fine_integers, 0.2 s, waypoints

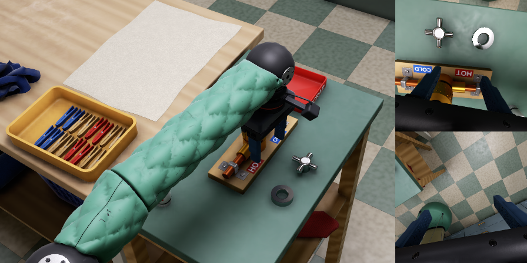R 674 -587 295, 0 0 -100, 0 -100 0, 110. L 670 -18 90, -1 0 -100, -19 98 1, 70. Base. Camera 125 490 943, 58 -36 -73, -60 -80 -8
67434,-58675,29485,-31398,-6,35,11000,66983,-1819,8976,2953,-31196,-81,6955,0,0,0

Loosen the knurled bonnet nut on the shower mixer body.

67428,-58657,29493,-31394,-7,34,11000,70807,-3044,11857,-3408,-31213,-2,6954,-4,4,-2
